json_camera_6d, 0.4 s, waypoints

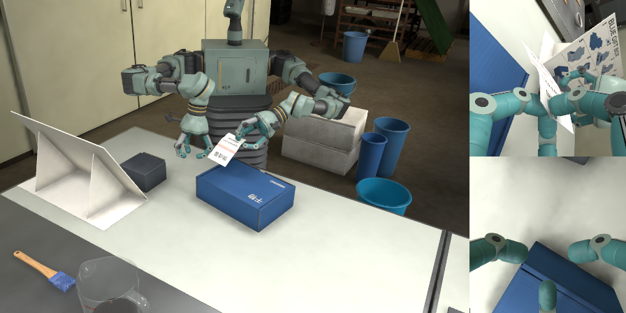R -150 -1 1358, -18 92 35, 64 -16 75, 41, tips 0 -28 132, 25 14 133, -25 14 133. L 7 -49 1315, -83 52 -19, -24 -64 -73, 0, tips 0 10 132, 6 -3 133, -7 -4 133. Base. Camera 803, 4 -87 -49
{"right": {"position": [-0.150, -0.001, 1.358], "rotation": [-0.751, -0.354, 0.558, 0.636, -0.163, 0.754], "gripper": 0.041, "thumb": [0.000, -0.028, 0.132], "index": [0.025, 0.014, 0.133], "middle": [-0.025, 0.014, 0.133]}, "left": {"position": [0.007, -0.049, 1.315], "rotation": [0.501, 0.565, -0.656, -0.237, -0.639, -0.732], "gripper": 0.000, "thumb": [0.000, 0.010, 0.132], "index": [0.006, -0.003, 0.133], "middle": [-0.007, -0.004, 0.133]}, "base": [0.000, 0.000, 0.000]}

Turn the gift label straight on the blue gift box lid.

{"right": {"position": [-0.151, -0.002, 1.359], "rotation": [-0.751, -0.351, 0.559, 0.637, -0.163, 0.754], "gripper": 0.041, "thumb": [0.000, -0.029, 0.132], "index": [0.025, 0.015, 0.133], "middle": [-0.025, 0.015, 0.133]}, "left": {"position": [0.006, -0.050, 1.315], "rotation": [0.502, 0.563, -0.657, -0.240, -0.639, -0.731], "gripper": 0.000, "thumb": [0.000, 0.004, 0.129], "index": [-0.005, 0.002, 0.124], "middle": [0.002, 0.001, 0.125]}, "base": [0.033, 0.033, 0.000]}
